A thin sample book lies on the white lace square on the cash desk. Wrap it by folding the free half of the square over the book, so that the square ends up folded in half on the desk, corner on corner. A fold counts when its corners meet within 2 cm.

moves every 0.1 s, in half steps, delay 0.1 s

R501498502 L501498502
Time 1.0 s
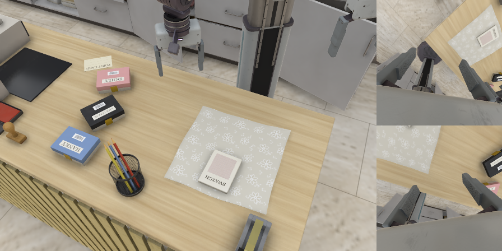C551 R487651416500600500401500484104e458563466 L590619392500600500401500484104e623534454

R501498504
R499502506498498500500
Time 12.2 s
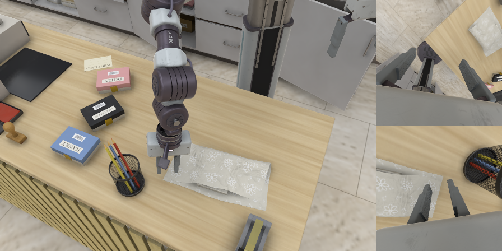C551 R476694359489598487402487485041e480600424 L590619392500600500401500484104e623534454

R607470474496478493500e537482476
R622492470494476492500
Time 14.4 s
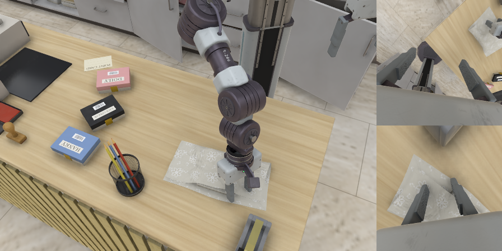C551 R526702342506597476415492448050e502606412 L590619392500600500401500484104e623534453

hold
hold
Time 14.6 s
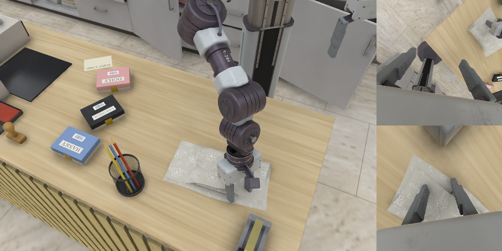C551 R526702342506597476415492447050e502606412 L590619392500600500401500484104e623534453

R506498493
R511498482
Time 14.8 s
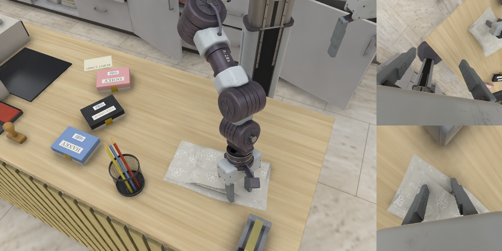C551 R526702342506597476415492448050e502606412 L590619392500600500401500484104e623534454

R516498475
R514498477
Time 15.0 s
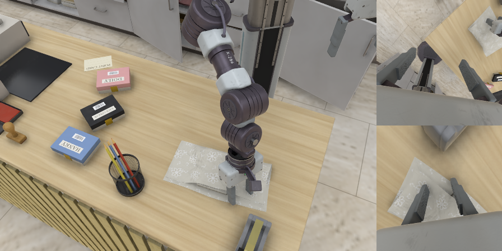C551 R527702340506597476415492447050e505606411 L590619392500600500401500484104e623534454

R510496486
R505492497
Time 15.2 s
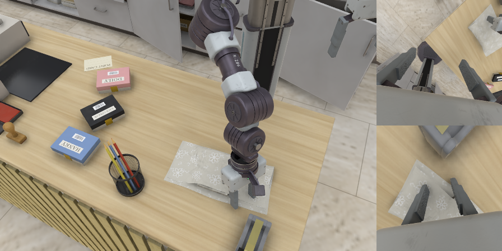C551 R528702337506597476415493447050e509607410 L590619392500600500401500484104e623534454

R501482504
R501470504
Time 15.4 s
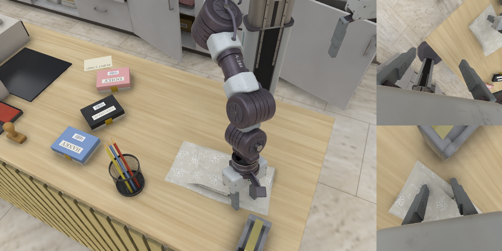C551 R528701337506597476415492447050e510607409 L590619392500600500401500484104e623534454

R501474504
hold
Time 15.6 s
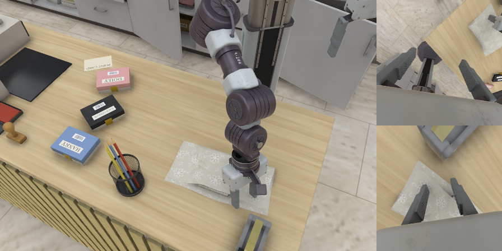C551 R528698337506597476415492448050e509606410 L590619392500600500401500484104e623534454

hold
hold
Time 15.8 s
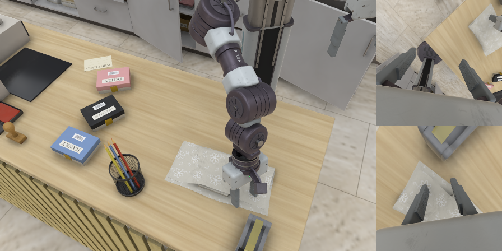C551 R528698337506597476415492448050e509605410 L590619392500600500401500484104e623534454

hold
hold
hold
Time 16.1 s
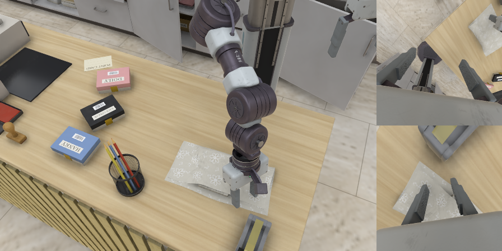C551 R528698337506597476415492447050e509605410 L590619392500600500401500484104e623534454

R500496508
hold
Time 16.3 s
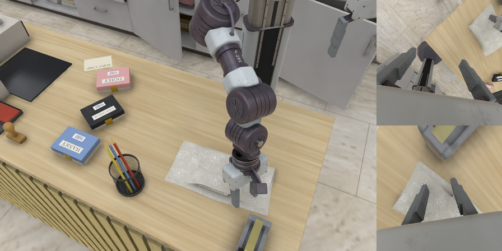C551 R528698337506597476415492448050e509605410 L590619392500600500401500484104e623534454

hold
hold
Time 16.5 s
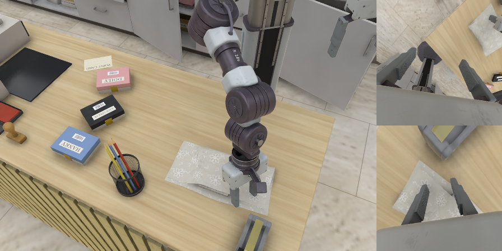C551 R528698337506597476415492448050e508605410 L590619392500600500401500484104e623534454

R495476513500500500540
R484454525500500500540
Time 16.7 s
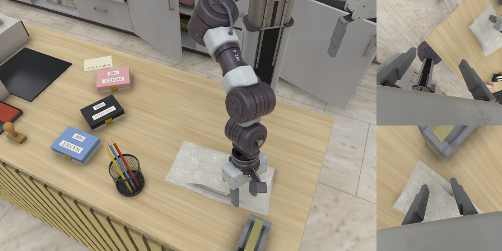C551 R528698337506597476415492447051e508605410 L590619392500600500401500484104e623534454

R468436540502502500540
R454434555504502501540
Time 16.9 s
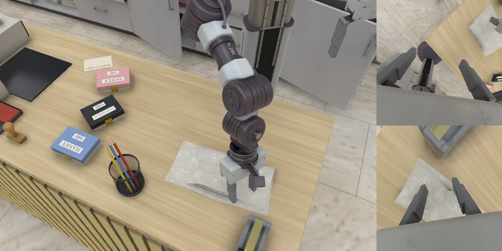C551 R526692339506597476415492448060e504602411 L590619392500600500401500484104e623534454

R444436563504502501539
R436446569504502499500e424464541
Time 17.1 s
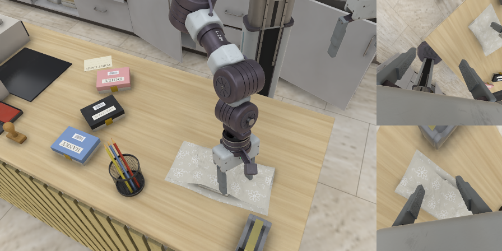C551 R522687343505597477415492448074e497597414 L590619392500600500401500484104e623534454

R434454570506502499500e430466545
R434462570506502501500
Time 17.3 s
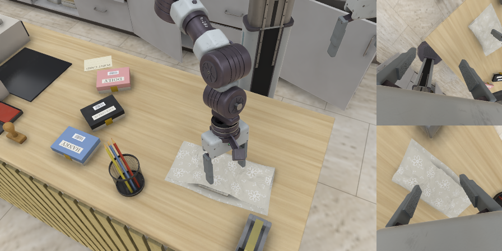C551 R514681351505597478414493449096e488594419 L590619392500600500401500484104e623533453

R439470567506502501500
R444472561506502501500
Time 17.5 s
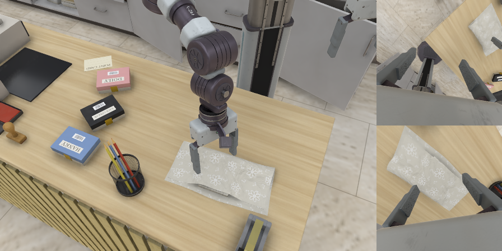C551 R508677358505598480414494449104e481591424 L590619392500600500401500484104e623534453

R455480551506502501500
R468486538504502501500
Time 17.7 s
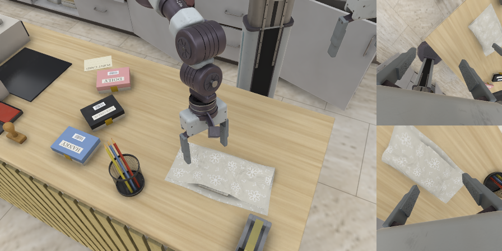C551 R502675364504598482414494450104e475590429 L590619392500600500401500484104e623534454

R484492523
hold
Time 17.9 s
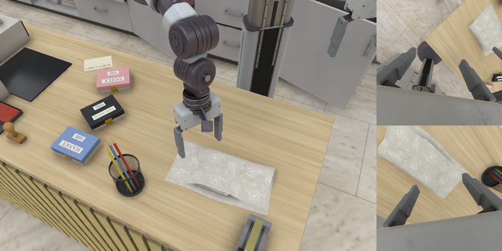C551 R499674367504598482413495450104e472589431 L590619392500600500401500484104e623534454

hold
hold
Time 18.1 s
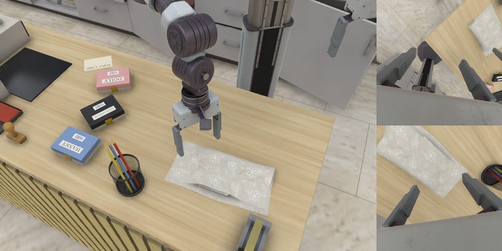C551 R499674367504598483413495450104e471589432 L590619392500600500401500484104e623534453

R501498502
hold
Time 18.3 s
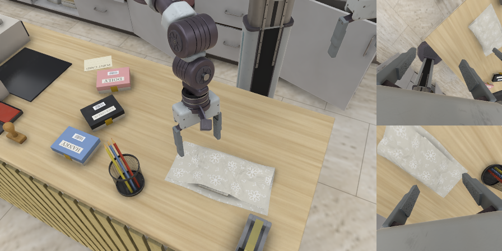C551 R499674367504598483413495450104e471589432 L590619392500600500401500484104e623534453

hold
hold
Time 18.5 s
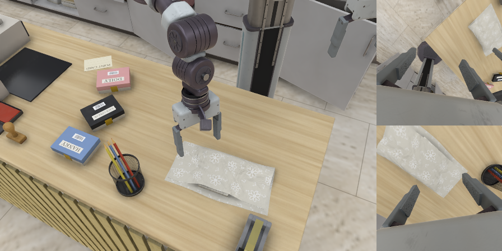C551 R499674367504598483413495450104e471589432 L590619392500600500401500484104e623534454

hold
hold
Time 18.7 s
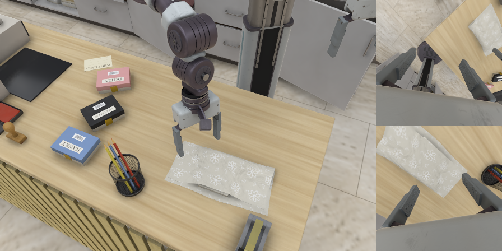C551 R499674367504598483413495450104e471589432 L590619392500600500401500484104e623534454

hold
hold
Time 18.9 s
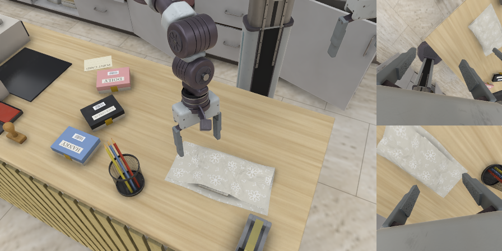C551 R499674367504598483413495450104e471589432 L590619392500600500401500484104e623534454

done
